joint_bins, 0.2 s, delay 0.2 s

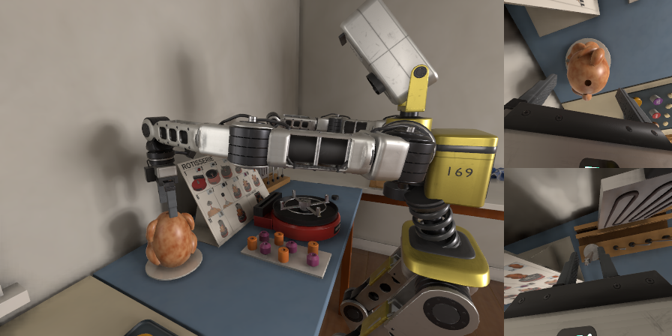R joints 92 35 -84 68 -106 78 -142, 640 -245 190, 41 -3 -91, -8 -100 0, 36. L joints 98 36 -96 44 -84 94 70, 586 363 183, 0 0 -100, -88 47 0, 110. Torso joints 380. Base. Camera 63 768 435, 51 -83 -24, -86 -51 -3

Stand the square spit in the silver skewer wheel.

128 128 128 128 128 128 128 0 128 128 128 128 128 128 128 255 128 128 128 128
